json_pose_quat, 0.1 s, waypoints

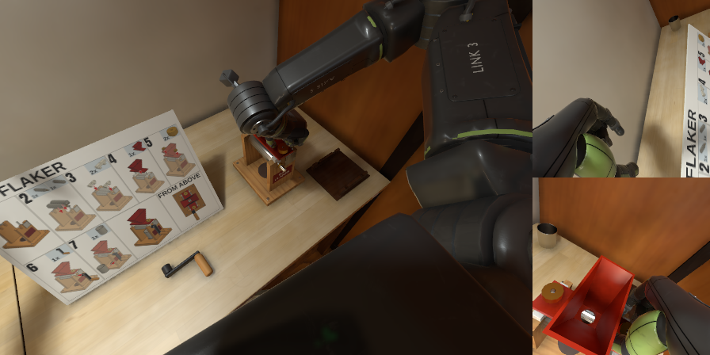R 416 -257 987, 17 2 -98, 14 -99 1, 10, tips 19 31 123, 15 68 125, 7 44 74, -10 40 66, -21 39 59. L 579 281 1130, 1 1 -100, -74 68 0, 25, tips 15 -19 125, 15 -74 125, 7 -43 74, -10 -41 66, -21 -39 60. Base. Head -29 56. Camera 86 -35 1418, 49 -27 -83, -49 -87 0
{"right": {"position": [0.416, -0.257, 0.987], "rotation": [0.002, -0.994, -0.069, -0.088], "gripper": 0.010, "thumb": [0.019, 0.031, 0.123], "index": [0.015, 0.068, 0.125], "middle": [0.007, 0.044, 0.074], "ring": [-0.010, 0.040, 0.066], "little": [-0.021, 0.039, 0.059]}, "left": {"position": [0.579, 0.281, 1.130], "rotation": [0.006, -0.403, 0.915, 0.002], "gripper": 0.025, "thumb": [0.015, -0.019, 0.125], "index": [0.015, -0.074, 0.125], "middle": [0.007, -0.043, 0.074], "ring": [-0.010, -0.041, 0.066], "little": [-0.021, -0.039, 0.060]}, "base": [0.000, 0.000, 0.000], "head": [-0.507, 0.979]}

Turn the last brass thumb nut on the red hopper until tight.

{"right": {"position": [0.411, -0.244, 0.987], "rotation": [0.002, -0.994, -0.069, -0.089], "gripper": 0.009, "thumb": [0.017, 0.030, 0.124], "index": [0.016, 0.068, 0.125]}, "left": {"rotation": [0.005, -0.402, 0.916, 0.002], "gripper": 0.024, "thumb": [0.015, -0.018, 0.124], "middle": [0.006, -0.044, 0.074], "ring": [-0.010, -0.041, 0.065], "little": [-0.021, -0.039, 0.059]}, "head": [-0.501, 0.978]}
